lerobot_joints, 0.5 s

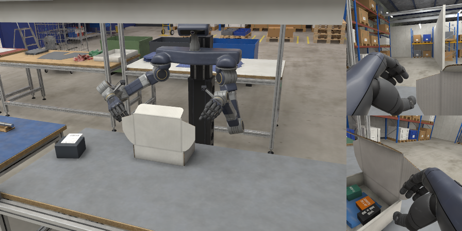R joints 61 65 -61 84 104 -65 -10, 554 -202 184, 1 63 -78, 85 40 34, 36, tips 15 22 124, 21 73 126, 4 72 126, -13 73 121, -28 75 109. L joints 45 21 -44 125 6 -51 46, 548 199 233, 78 -36 -51, -63 -44 -64, 36, tips 16 -21 124, 20 -73 126, 4 -72 125, -12 -73 121, -28 -75 109. Torso joints 485. Base. Camera 1872 579 793, -86 -34 -37, -36 93 -3
{"right_j1.pos": 60.6, "right_j2.pos": 65.1, "right_j3.pos": -60.7, "right_j4.pos": 84.1, "right_j5.pos": 104.4, "right_j6.pos": -64.5, "right_j7.pos": -9.6, "right_grip.pos": 37, "right_thumb_x.pos": 14.6, "right_thumb_y.pos": 21.5, "right_thumb_z.pos": 124.3, "right_index_x.pos": 20.7, "right_index_y.pos": 72.7, "right_index_z.pos": 125.7, "right_middle_x.pos": 4.3, "right_middle_y.pos": 72.2, "right_middle_z.pos": 125.6, "right_ring_x.pos": -12.6, "right_ring_y.pos": 72.8, "right_ring_z.pos": 121.4, "right_little_x.pos": -27.7, "right_little_y.pos": 75.0, "right_little_z.pos": 109.4, "left_j1.pos": 45.3, "left_j2.pos": 21.3, "left_j3.pos": -43.9, "left_j4.pos": 125.3, "left_j5.pos": 6.1, "left_j6.pos": -51.3, "left_j7.pos": 45.7, "left_grip.pos": 37, "left_thumb_x.pos": 15.5, "left_thumb_y.pos": -21.5, "left_thumb_z.pos": 124.5, "left_index_x.pos": 20.5, "left_index_y.pos": -72.8, "left_index_z.pos": 125.7, "left_middle_x.pos": 4.2, "left_middle_y.pos": -71.9, "left_middle_z.pos": 125.4, "left_ring_x.pos": -12.4, "left_ring_y.pos": -72.6, "left_ring_z.pos": 121.5, "left_little_x.pos": -27.8, "left_little_y.pos": -74.7, "left_little_z.pos": 109.4, "t1.pos": 485.4, "forward.pos": 0.0, "left.pos": 0.0, "turn_left.pos": 0.0}

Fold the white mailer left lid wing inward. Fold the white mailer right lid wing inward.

{"right_j1.pos": 63.4, "right_j2.pos": 65.7, "right_j3.pos": -64.3, "right_j4.pos": 88.8, "right_j5.pos": 95.7, "right_j6.pos": -52.4, "right_j7.pos": 15.6, "right_grip.pos": 38, "right_thumb_x.pos": 14.7, "right_thumb_y.pos": 21.2, "right_thumb_z.pos": 125.1, "right_index_x.pos": 20.7, "right_index_y.pos": 72.7, "right_index_z.pos": 125.9, "right_middle_x.pos": 4.3, "right_middle_y.pos": 72.1, "right_middle_z.pos": 125.7, "right_ring_x.pos": -12.6, "right_ring_y.pos": 72.8, "right_ring_z.pos": 121.4, "right_little_x.pos": -27.7, "right_little_y.pos": 75.3, "right_little_z.pos": 109.2, "left_j1.pos": 46.5, "left_j2.pos": 33.7, "left_j3.pos": -38.2, "left_j4.pos": 117.5, "left_j5.pos": 24.9, "left_j6.pos": -62.0, "left_j7.pos": 51.4, "left_grip.pos": 37, "left_thumb_x.pos": 15.5, "left_thumb_y.pos": -21.5, "left_thumb_z.pos": 124.5, "left_index_x.pos": 20.5, "left_index_y.pos": -72.7, "left_index_z.pos": 125.7, "left_middle_x.pos": 4.2, "left_middle_y.pos": -71.9, "left_middle_z.pos": 125.3, "left_ring_x.pos": -12.5, "left_ring_y.pos": -73.3, "left_ring_z.pos": 121.5, "left_little_x.pos": -27.9, "left_little_y.pos": -74.6, "left_little_z.pos": 109.4, "t1.pos": 486.1, "forward.pos": 0.0, "left.pos": 0.2, "turn_left.pos": 0.0}
